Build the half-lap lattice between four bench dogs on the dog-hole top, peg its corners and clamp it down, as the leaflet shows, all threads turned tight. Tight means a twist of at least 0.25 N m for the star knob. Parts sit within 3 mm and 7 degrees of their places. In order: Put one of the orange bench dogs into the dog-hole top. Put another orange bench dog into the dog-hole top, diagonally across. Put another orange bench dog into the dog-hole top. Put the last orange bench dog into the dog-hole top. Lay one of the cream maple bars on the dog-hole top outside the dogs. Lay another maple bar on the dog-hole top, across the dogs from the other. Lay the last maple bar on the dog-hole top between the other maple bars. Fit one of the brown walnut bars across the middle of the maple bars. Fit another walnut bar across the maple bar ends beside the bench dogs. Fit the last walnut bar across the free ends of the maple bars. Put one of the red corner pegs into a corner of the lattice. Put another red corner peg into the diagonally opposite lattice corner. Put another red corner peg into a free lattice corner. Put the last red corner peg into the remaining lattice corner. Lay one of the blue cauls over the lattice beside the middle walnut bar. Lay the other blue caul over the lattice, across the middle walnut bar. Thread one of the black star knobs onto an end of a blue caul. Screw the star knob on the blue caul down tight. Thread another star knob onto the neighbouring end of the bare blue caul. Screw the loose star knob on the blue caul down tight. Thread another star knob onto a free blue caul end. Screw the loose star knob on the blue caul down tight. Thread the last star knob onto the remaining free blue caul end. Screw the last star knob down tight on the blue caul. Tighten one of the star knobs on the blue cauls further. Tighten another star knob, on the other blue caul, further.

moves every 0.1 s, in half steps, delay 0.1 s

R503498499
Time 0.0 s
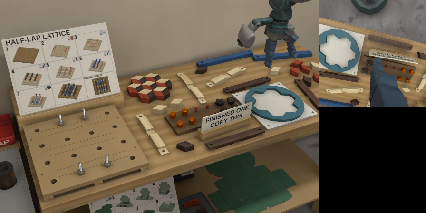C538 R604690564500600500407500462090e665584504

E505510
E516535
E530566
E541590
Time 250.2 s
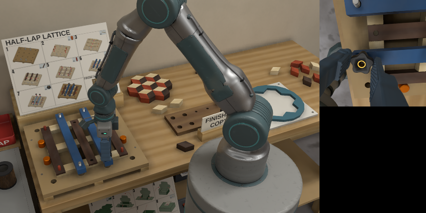C538 R459747508499600500492500600042e505601491

R486496497500412500500
R485496493500392500500
R486498487503390499500
R490498483502390501500
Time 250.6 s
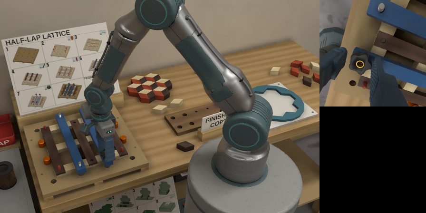C538 R457747507500600499442500581047e504602491

R492496480500390500500
R498496480500388500500
R499498479500388500500
R506498479500390500500
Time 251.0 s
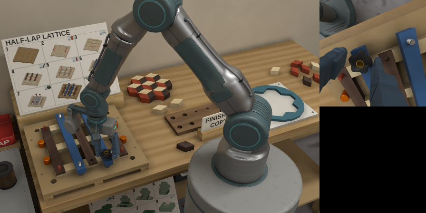C538 R454747503500600500401500512047e503602489

R510496479500390500500
R514496481500388500500
R516498484500388500500
R519498487500390500500
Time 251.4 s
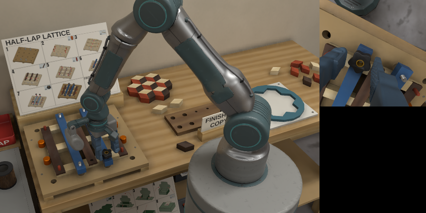C538 R456747499500600500424500435047e503601486

R521498492500390500500
R524498495500390500500
R524498498502388500500
R522496503502388500500
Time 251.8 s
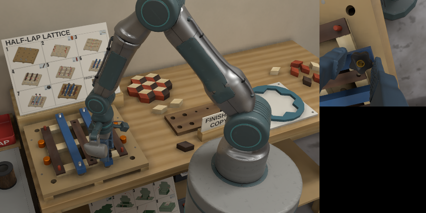C538 R460747497499600500497500400047e505600486

R521496506500390498500
R519498512501390498500
R517498514500388500500
R514498517500388500500
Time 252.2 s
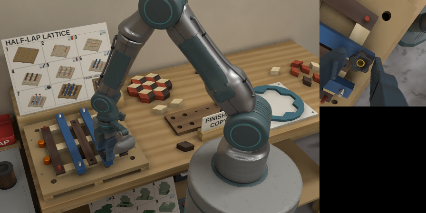C538 R463747498500600500564500423047e507599487

R510498520502390499500
R505498519502390499500
R501498520502388500500
R495498518502388500500
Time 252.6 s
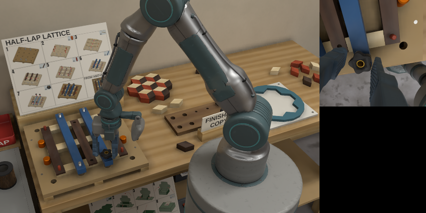C538 R465747503500600500600500506047e507599489

R492498514500396500484
R494496508500436500500
R498496503502478501500
R501496499501496501500
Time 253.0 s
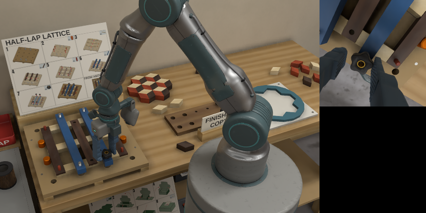C538 R464747506500600499573500568047e507600491

hold
hold
R504496496500508500500
R507496490500546500500
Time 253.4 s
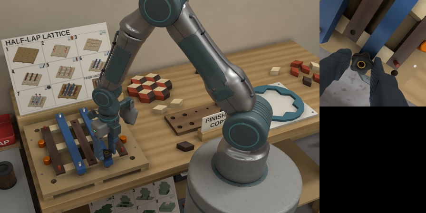C538 R463747506500600500572500570039e507599491

R509498484499588501500
R510498480499608502500
R506498478497612501500
R501498478498612501500
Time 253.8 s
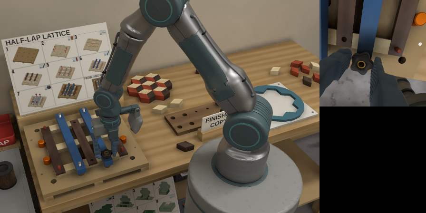C538 R465747504499600501597500523039e507599489

R497498478498612502500
R492498479496612503500
R489496483497612503500
R485496486498612504500
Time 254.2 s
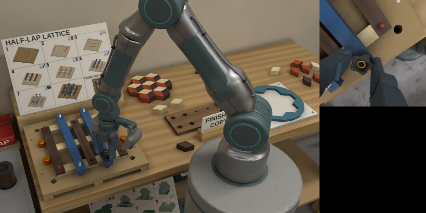C538 R464748500500600501582500443039e506599487

R483496489499612504500
R481496493500612504500
R480496497499612502500
R482496501500612502500
